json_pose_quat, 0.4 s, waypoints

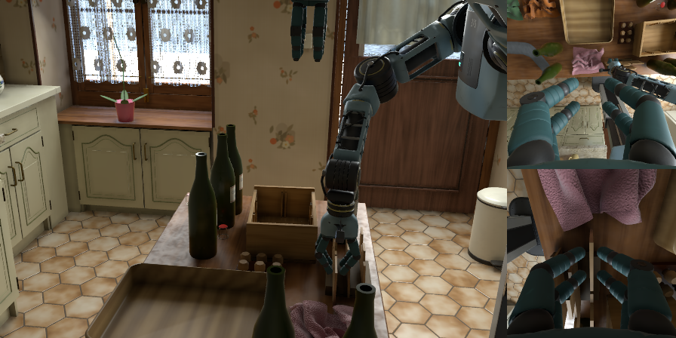R 362 95 98, 0 0 -100, 100 5 0, 14, tips 19 -15 131, 19 15 131, -19 15 131, -19 -15 131. L 440 228 597, 0 0 -100, 0 -100 0, 33, tips 19 24 131, 19 -24 131, -19 -24 131, -19 24 131. Base. Camera 367 1200 724, 16 -93 -34, -98 -18 1
{"right": {"position": [0.362, 0.095, 0.098], "rotation": [0.001, 0.690, 0.724, 0.000], "gripper": 0.014, "thumb": [0.019, -0.015, 0.131], "index": [0.019, 0.015, 0.131], "middle": [-0.019, 0.015, 0.131], "ring": [-0.019, -0.015, 0.131]}, "left": {"position": [0.440, 0.228, 0.597], "rotation": [0.001, 1.000, 0.000, -0.001], "gripper": 0.033, "thumb": [0.019, 0.024, 0.131], "index": [0.019, -0.024, 0.131], "middle": [-0.019, -0.024, 0.131], "ring": [-0.019, 0.024, 0.131]}, "base": [0.000, 0.000, 0.000]}

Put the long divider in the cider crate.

{"right": {"position": [0.362, 0.095, 0.094], "rotation": [0.001, 0.690, 0.724, 0.002], "gripper": 0.012, "thumb": [0.019, -0.013, 0.131], "index": [0.019, 0.013, 0.131], "middle": [-0.019, 0.013, 0.131], "ring": [-0.019, -0.013, 0.131]}, "left": {"position": [0.439, 0.227, 0.598], "rotation": [0.000, 1.000, 0.000, 0.000], "thumb": [0.019, 0.025, 0.131], "index": [0.019, -0.025, 0.131], "middle": [-0.019, -0.025, 0.131]}}
